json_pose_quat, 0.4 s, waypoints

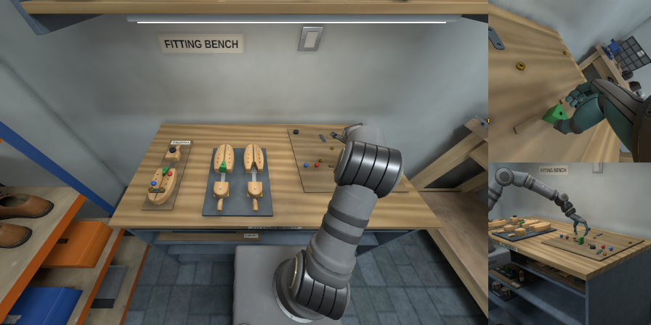R 504 -302 71, 0 0 -100, 38 -93 0, 39, tips 12 13 104, 17 65 105, 4 65 105. Base. Head 0 49. Camera 17 158 623, 65 0 -76, 0 -100 0
{"arm": {"position": [0.504, -0.302, 0.071], "rotation": [0.001, -0.981, -0.192, 0.000], "gripper": 0.039, "thumb": [0.012, 0.013, 0.104], "index": [0.017, 0.065, 0.105], "middle": [0.004, 0.065, 0.105]}, "base": [0.000, 0.000, 0.000], "head": [0.001, 0.862]}

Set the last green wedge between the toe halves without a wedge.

{"arm": {"position": [0.504, -0.302, 0.052], "thumb": [0.013, 0.013, 0.104], "index": [0.018, 0.065, 0.105]}}
